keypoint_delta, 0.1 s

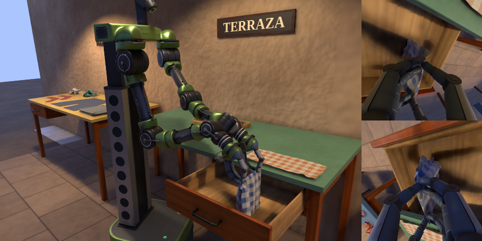R 219 517 969, 28 93 -22, -60 35 72, 0, tips 0 -6 145, 12 6 145, -12 6 147. L 299 516 1050, 26 94 -24, 79 -35 -50, 0, tips 0 9 145, 12 -7 146, -12 -7 146. Base. Camera 1355, -1 26 96, 100 4 0

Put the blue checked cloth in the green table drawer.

R486509513499501500499500500t500519490i500488494m500483491 L487510514499501501498500501t500481490i500513494m500515493
